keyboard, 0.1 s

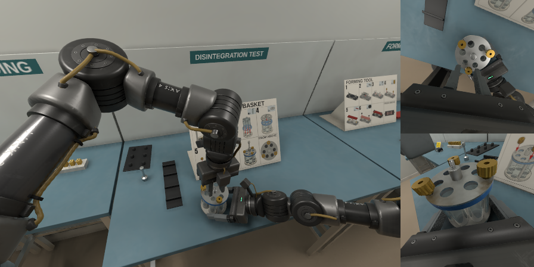R 53 567 338, -88 39 28, 31 0 95, 95. L 49 450 311, 0 100 0, 94 0 35, 31. Base. Camera 583, 0 59 80, 100 0 0

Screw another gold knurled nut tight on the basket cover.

R> x10 L> d2 f4 s2 q12
